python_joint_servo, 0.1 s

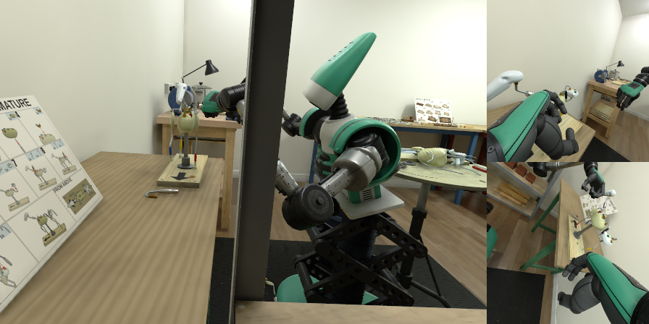R joints 53 76 8 117 110 -98 -27, 426 -308 1005, 12 -10 -99, 46 89 -3, 29, tips 15 25 124, 24 69 125, 6 69 125, -10 40 66, -22 39 59. L joints 76 40 -22 108 99 -69 32, 518 66 1075, -21 -77 -60, -82 48 -32, 17, tips 17 -25 106, 17 -70 108, 6 -44 75, -10 -40 67, -21 -39 60. Torso joints 109. Base. Camera 511 1075 1190, -7 -96 -26, -100 5 7
right.servo_j([0.917, 1.332, 0.141, 2.038, 1.921, -1.710, -0.469])
right.gripper.move(0.029)
right.move_thumb(0.015, 0.025, 0.124)
right.move_index(0.024, 0.069, 0.125)
right.move_middle(0.006, 0.069, 0.125)
right.move_ring(-0.010, 0.040, 0.066)
right.move_little(-0.022, 0.039, 0.059)
left.servo_j([1.328, 0.701, -0.381, 1.881, 1.736, -1.211, 0.565])
left.gripper.move(0.017)
left.move_thumb(0.017, -0.025, 0.106)
left.move_index(0.017, -0.070, 0.108)
left.move_middle(0.006, -0.044, 0.075)
left.move_ring(-0.010, -0.040, 0.067)
left.move_little(-0.021, -0.039, 0.060)
torso.move(0.109)
base.move(0.000, 0.000, 0.000)

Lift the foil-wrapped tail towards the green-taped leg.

right.servo_j([0.809, 1.328, 0.233, 2.052, 1.959, -1.819, -0.447])
right.move_ring(-0.010, 0.040, 0.065)
right.move_little(-0.021, 0.039, 0.059)
left.servo_j([1.337, 0.678, -0.387, 1.764, 1.785, -1.296, 0.342])
left.move_ring(-0.010, -0.041, 0.066)
